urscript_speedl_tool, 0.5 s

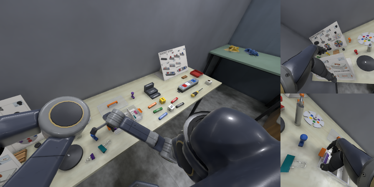R -191 596 338, 0 100 0, -62 0 78, 39, tips 15 10 124, 15 84 125, 6 43 74, -10 40 65, -21 39 59. L -490 294 64, 0 100 0, 81 0 -58, 96, tips 15 12 123, 21 -106 124, 4 -106 125, -13 -107 122, -28 -104 102. Base. Camera 668, 0 68 73, 100 0 0

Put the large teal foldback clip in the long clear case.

speedl(in_tool([0.176, -0.111, 0.009, -0.01, -0.01, -0.50]), a=5) # right
rq_move(140) # right
set_thumb([0.000, 0.000, 0.000]) # right
set_index([0.000, 0.000, 0.000]) # right
set_middle([0.000, 0.000, 0.000]) # right
set_ring([0.000, 0.000, 0.000]) # right
set_little([0.000, 0.000, 0.000]) # right
speedl(in_tool([0.000, 0.000, 0.000, 0.00, 0.00, 0.00]), a=5) # left
rq_move(0) # left
set_thumb([0.000, 0.000, 0.000]) # left
set_index([0.000, 0.000, 0.000]) # left
set_middle([0.000, 0.000, 0.000]) # left
set_ring([0.000, 0.000, 0.000]) # left
set_little([0.000, 0.000, 0.000]) # left
set_base([0.000, 0.000, 0.000])
